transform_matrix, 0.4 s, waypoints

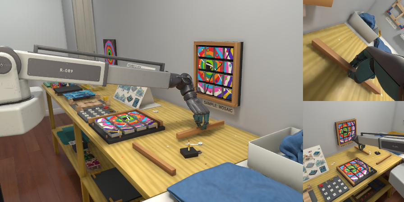R 821 92 841, 0 0 -100, 35 -94 0, 12, tips 16 34 122, 23 61 123, 7 60 123, -8 29 72, -16 30 63. Base. Camera 341 -975 1289, 21 94 -26, 97 -23 -4
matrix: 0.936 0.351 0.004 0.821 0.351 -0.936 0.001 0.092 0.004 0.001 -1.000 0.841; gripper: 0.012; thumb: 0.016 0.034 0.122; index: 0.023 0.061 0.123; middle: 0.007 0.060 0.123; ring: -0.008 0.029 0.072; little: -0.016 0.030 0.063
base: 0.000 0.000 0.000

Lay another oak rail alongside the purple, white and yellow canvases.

matrix: 0.938 0.346 0.005 0.779 0.346 -0.938 0.001 0.097 0.005 0.001 -1.000 0.898; gripper: 0.000; thumb: 0.018 0.056 0.112; index: 0.022 0.051 0.120; middle: 0.006 0.047 0.117; ring: -0.008 0.029 0.070; little: -0.015 0.030 0.064
